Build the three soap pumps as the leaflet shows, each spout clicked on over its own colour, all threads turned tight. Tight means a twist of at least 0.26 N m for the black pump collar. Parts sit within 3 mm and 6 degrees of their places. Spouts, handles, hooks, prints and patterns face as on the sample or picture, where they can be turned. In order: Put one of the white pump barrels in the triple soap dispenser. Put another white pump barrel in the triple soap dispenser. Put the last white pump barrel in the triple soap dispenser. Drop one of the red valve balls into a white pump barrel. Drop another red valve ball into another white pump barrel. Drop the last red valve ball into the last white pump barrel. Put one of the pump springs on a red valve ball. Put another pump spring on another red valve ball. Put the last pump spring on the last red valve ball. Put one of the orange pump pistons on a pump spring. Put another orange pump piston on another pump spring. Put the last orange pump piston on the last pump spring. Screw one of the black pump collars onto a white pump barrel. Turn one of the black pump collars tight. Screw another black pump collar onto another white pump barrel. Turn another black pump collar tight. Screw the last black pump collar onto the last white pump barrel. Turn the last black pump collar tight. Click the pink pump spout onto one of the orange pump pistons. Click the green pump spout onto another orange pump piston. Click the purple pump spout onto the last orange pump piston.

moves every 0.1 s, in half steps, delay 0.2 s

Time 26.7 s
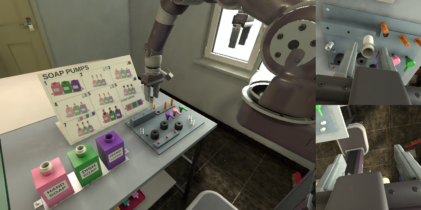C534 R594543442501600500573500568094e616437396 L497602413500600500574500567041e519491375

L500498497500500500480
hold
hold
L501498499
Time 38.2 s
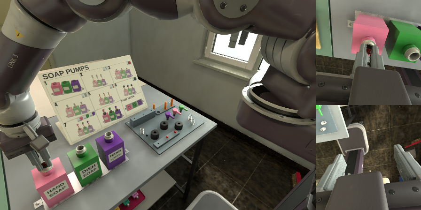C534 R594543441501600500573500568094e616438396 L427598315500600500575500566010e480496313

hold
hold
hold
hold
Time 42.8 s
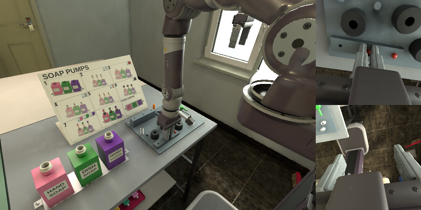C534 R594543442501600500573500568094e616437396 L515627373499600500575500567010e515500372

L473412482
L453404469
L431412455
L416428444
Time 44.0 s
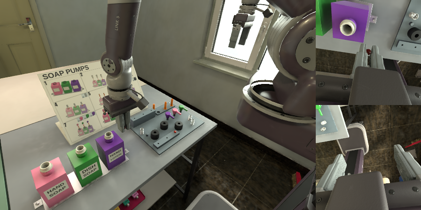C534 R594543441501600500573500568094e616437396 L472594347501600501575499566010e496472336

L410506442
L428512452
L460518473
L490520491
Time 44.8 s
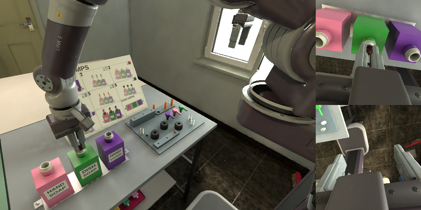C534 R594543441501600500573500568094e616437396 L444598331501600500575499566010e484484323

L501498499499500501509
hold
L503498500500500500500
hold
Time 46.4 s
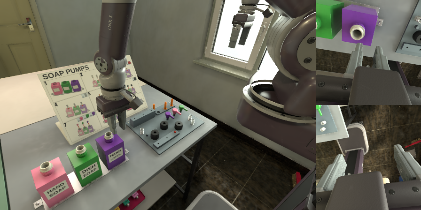C534 R594543442501600500573500568094e616437396 L476595351499600499575501567024e499472342

L605534566503500500500
L606538564
L604542563
Re499502501 L601548560e572546566
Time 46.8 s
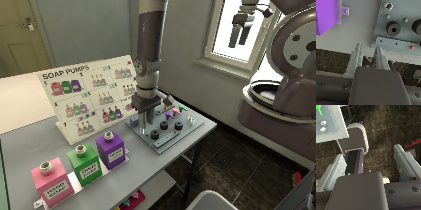C534 R594543442501600500573499568094e616437396 L495601364499600499574501567024e507475354

L594558557e571556565
L582562552500500500500e562562566
L555554535
L527542518
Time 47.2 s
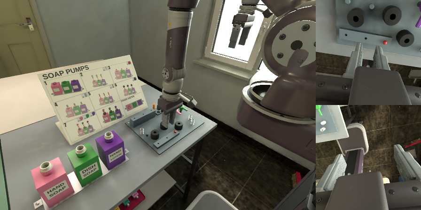C534 R594543442501600500573500568094e616438396 L520614378500600500574500567024e524488373

L509524508
hold
hold
L500498500
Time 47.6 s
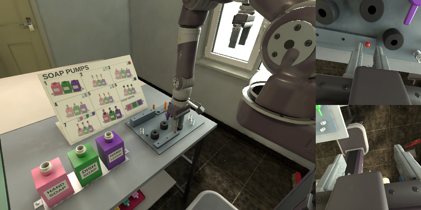C534 R594543442501600500573500568094e616438396 L525622381500600499575501567024e528494376

hold
hold
L498512496
L497524495
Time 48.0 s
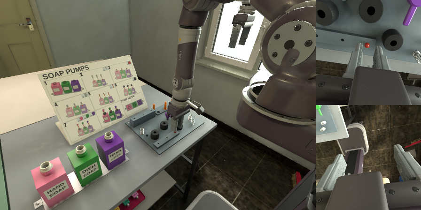C534 R594543442501600500573500568094e616438396 L525621382500600500575500567024e528494375

L498526496
L501520499
hold
hold
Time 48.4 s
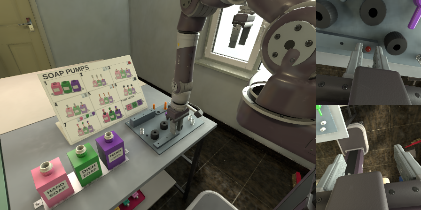C534 R594543442501600500573500568094e616438396 L525626381500600500574500567024e527500376

hold
L499500499500500500486
L499500499
hold
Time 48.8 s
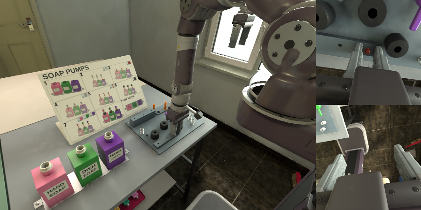C534 R594543442501600500573500568094e616438396 L525627381500600500575500567021e527500376

L501498499500500500497
hold
hold
hold
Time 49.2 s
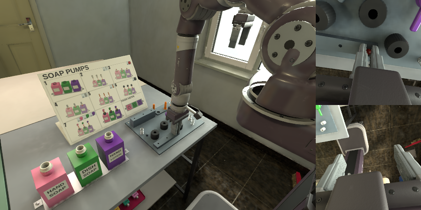C534 R594543442501600500573500568094e616438396 L525627381500600500574500567010e527500376

hold
L490478491
L473456482
L447444469
Re500498500 L422438455e451446432
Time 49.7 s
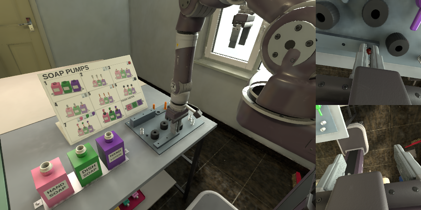C534 R594543442501600500573500568094e616438396 L522622380500600500574500567010e524495374

Re499498501 L409438446e451448414
L403442441e450454418
L400444441
L400446441499500501500
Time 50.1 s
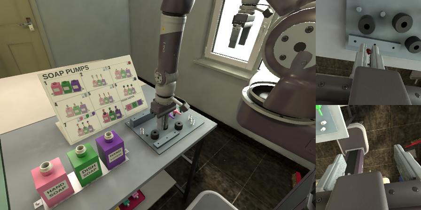C534 R594543442501600500573500568094e616437396 L503609369500600500575500567010e513484358

L400450441
L397454441
L396458440
L400466441
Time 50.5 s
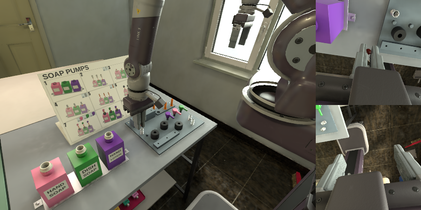C534 R594543442501600500573500568094e616437397 L481598357500600501575499567010e503476343

L421486451
L443506465
L469516481
L491520495
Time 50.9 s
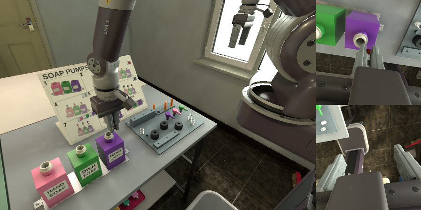C534 R594543441501600500573500568094e616437397 L464595348501600501575499567010e497476335

L500512500
hold
hold
hold
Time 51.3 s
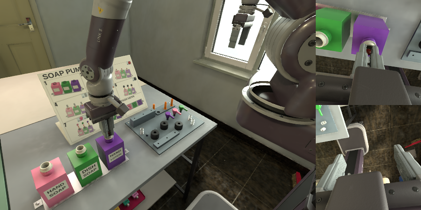C534 R594543442501600500573500568094e616437396 L461598346500600500575500567010e494480333

L503498500500500500509
hold
hold
hold
hold
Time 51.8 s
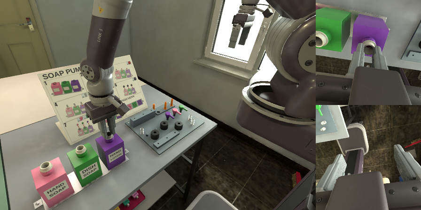C534 R594543441501600500573500568094e616437396 L461598347500600500575500567019e495480334

hold
L506480505
L514466515500500500511
L529476539
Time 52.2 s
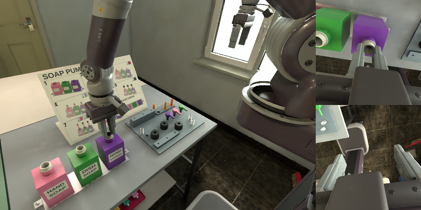C534 R594543441501600500573500568094e616437396 L462598347500600500575500567019e495480334

L546496562
L557518577
L563536585
L563550583
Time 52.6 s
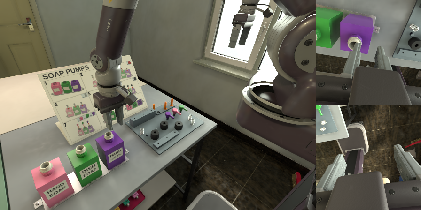C534 R594543441501600500573500568094e616437396 L469595357500600500575500567030e501477342

L560558577
L552568568
L543572557
L528562535
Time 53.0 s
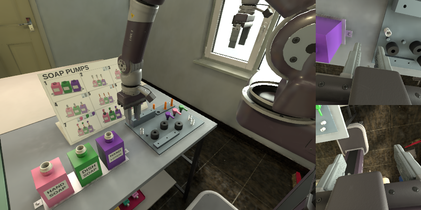C534 R594543442501600500573500568094e616437396 L481604373500600499575501567030e505484353

L514544515
L507524504
hold
L501498499501500501500
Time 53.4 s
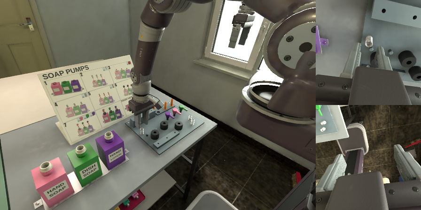C534 R594543442501600500573500568094e616437396 L487618381500600499574500567030e507497361

hold
hold
L500514497
L500528497
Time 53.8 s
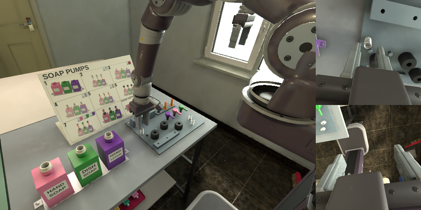C534 R594543442501600500573500568094e616437396 L487619381500600500574500567030e507497361

L500528497
L501520499
L500510500
hold
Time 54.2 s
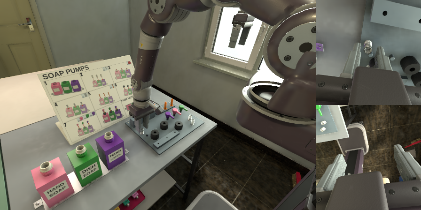C534 R594543442501600500573500568094e616437396 L487624381500600500574500567030e506502362

L501498499
hold
L501498499500500500483
hold
hold
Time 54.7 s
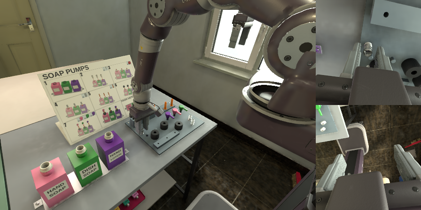C534 R594543442501600500573500568094e616437396 L487625381500600500574500567030e506503362

hold
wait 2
L501468499
L498434496
L489408485
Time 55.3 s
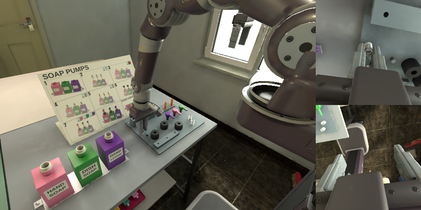C534 R594543442501600500573500568094e616437396 L487624381500600500574500567015e506500362

L478394470
L460398451
L444414434
L431432421
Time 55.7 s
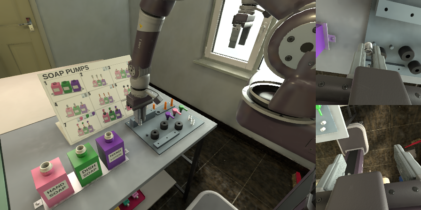C534 R594543442501600500573500568094e616437396 L484607378499600500574500567015e507486357

L422446413
L419462407
L419472404
L419482404
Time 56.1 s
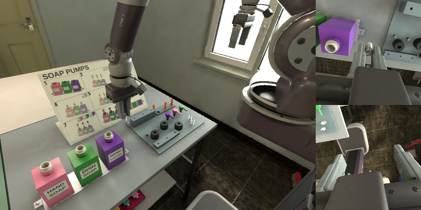C534 R594543442501600500573500568094e616437397 L470591363500600501575500567015e502475343

L416488404
L416496402
L416500402
L416506404
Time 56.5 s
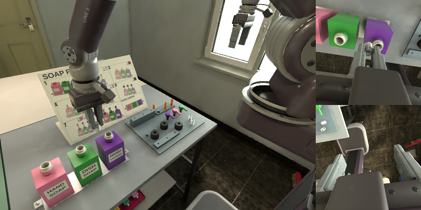C534 R594543441501600500573500568094e616437396 L449587340500600501575499567015e492477326

L421510408
L437512426
L457512446
L478508470
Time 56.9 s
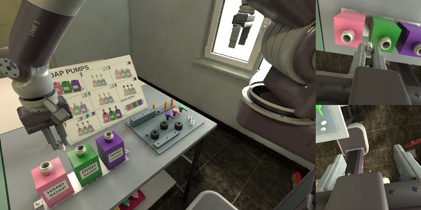C534 R594543441501600500573500568094e616437396 L431589321501600501575499567015e484488315

hold
hold
L503498500499500501500
hold
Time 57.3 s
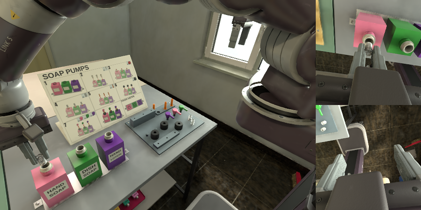C534 R594543441501600500573500568094e616437397 L426591315500600501575500567015e482491313

hold
L501506501
L501516501
L501518501
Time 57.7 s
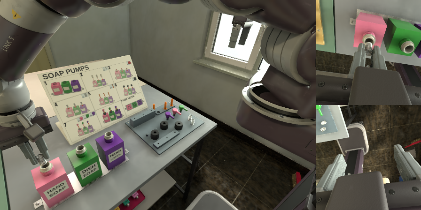C534 R594543441501600500573500568094e616437396 L426591315500600500575500567015e482492313

L501514501
L503518500
L504522498
L503514500
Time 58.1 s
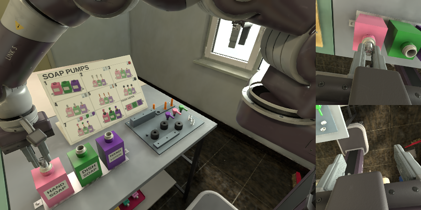C534 R594543441501600500573500568094e616437396 L426595316500600500575500567015e481496313

hold
hold
hold
hold
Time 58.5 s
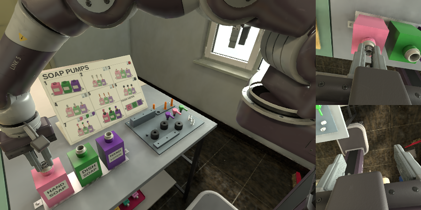C534 R594543441501600500573500568094e616437396 L426598316500600500575500567015e481497313

hold
hold
hold
hold
L503496500500500500508
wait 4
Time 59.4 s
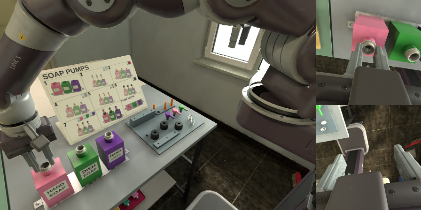C534 R594543441501600500573500568094e616437396 L426598316500600500575500567023e481497313

hold
L513480506
L525464517
L553464536
L580474555500500500507
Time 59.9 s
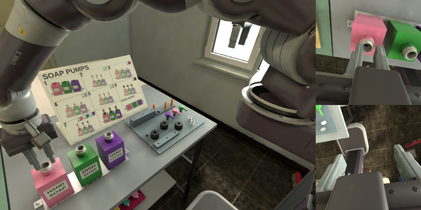C534 R593543441501600500573499568094e616437396 L429595317500600500575500567023e483492314

L595486565
L601496570
L602502572
L602506569
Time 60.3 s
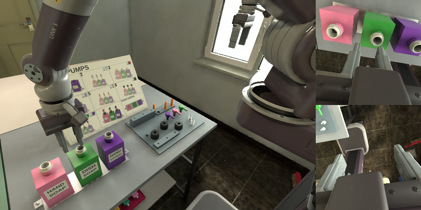C534 R594543441501600500573500568094e616437397 L445591329499600500574501567030e489482320

L602510569
L602512572
L602514572
L601516570
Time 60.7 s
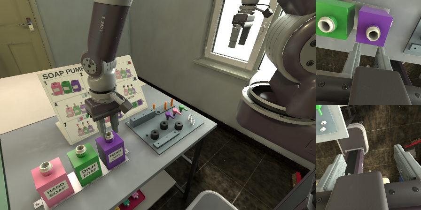C534 R594543441501600500573499568094e616437397 L467593344499600499574501567030e497474331

L602518569
L602520569
L602520569503500497500
L602522569
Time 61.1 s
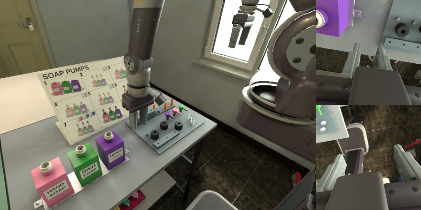C534 R594543442501600500573500568094e616437397 L489597359499600499574502567030e507473344

L599524569
L599524569
L600526568
L600528568
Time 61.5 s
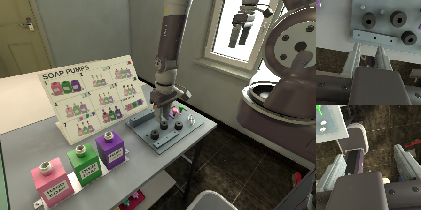C534 R594543442501600500573500568094e616437396 L510602374500600499574501567030e519476358

L599530569
L598534568
L595538565
L587540558
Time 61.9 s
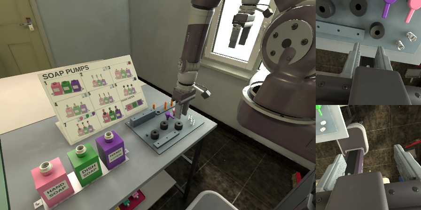C534 R594543442501600500573500568094e616437396 L534609391499600499574501567030e540485373

L565538541
L540534525
L518520510
L504506501
